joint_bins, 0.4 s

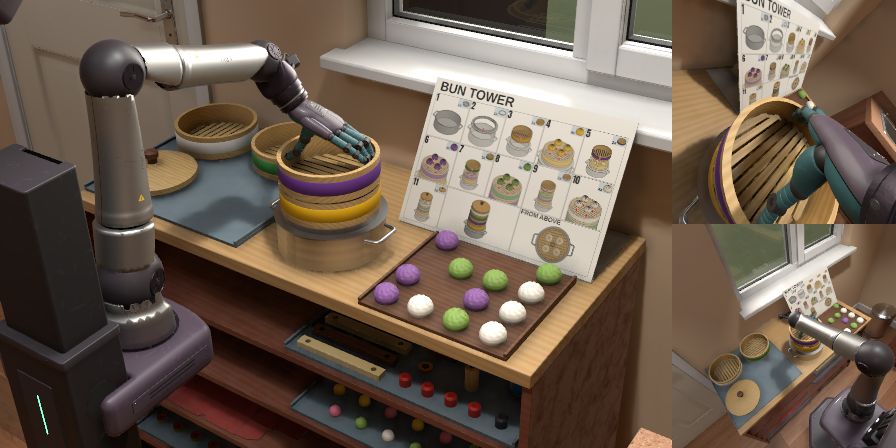R joints -16 9 -17 98 -36 64 81, 503 -92 175, -2 -1 -100, 38 -93 0, 96, tips 15 -31 110, 21 130 107, 4 130 109, -12 130 105, -31 125 83. Torso joints 500. Base. Camera -808 -1115 1045, 68 52 -52, 59 -81 -5

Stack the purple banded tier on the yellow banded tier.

128 128 128 129 128 127 128 255 122 145 147 128 127 129 128 114 139 131 117 137 128 128 128 128 128 128 128
